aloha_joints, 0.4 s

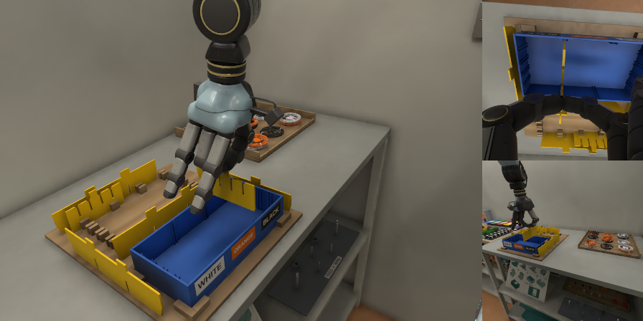R joints 8 21 23 126 -19 29 -68, 590 110 1016, 13 1 -99, -12 99 0, 0, tips 0 -11 158, 30 106 172, 0 7 161, -30 106 172. Torso joints 550. Base. Camera 180 476 1339, 62 -62 -49, -73 -68 -5
[0.136, 0.367, 0.399, 2.195, -0.330, 0.500, -1.181, 0.00, 0.000, -0.011, 0.158, 0.030, 0.106, 0.172, 0.000, 0.007, 0.161, -0.030, 0.106, 0.172, 0.550, 0.000, 0.000, 0.000]

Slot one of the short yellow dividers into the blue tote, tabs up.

[0.129, 0.379, 0.391, 2.196, -0.339, 0.489, -1.171, 0.00, 0.000, 0.005, 0.146, 0.030, 0.108, 0.170, 0.000, -0.020, 0.139, -0.030, 0.109, 0.170, 0.550, 0.000, 0.000, 0.000]
